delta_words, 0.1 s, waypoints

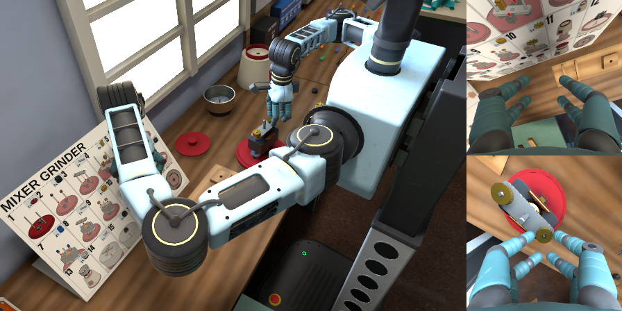R 135 681 853, 0 100 0, -13 0 99, 26, tips 18 -22 131, 19 21 131, -19 11 128, -19 -11 128. L -217 614 545, 1 100 0, 76 0 65, 43, tips 19 30 131, 19 -30 131, -19 -29 131, -19 30 131. Base. Camera 815, 0 70 71, 100 0 0

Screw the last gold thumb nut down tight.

R left 12 up 1 away 16 ccw 62 open 2t501499500i500501500m500509503r500490503 L right 0 cw 1 open 1t500500500i500500500m500501500r500499500 B500501500
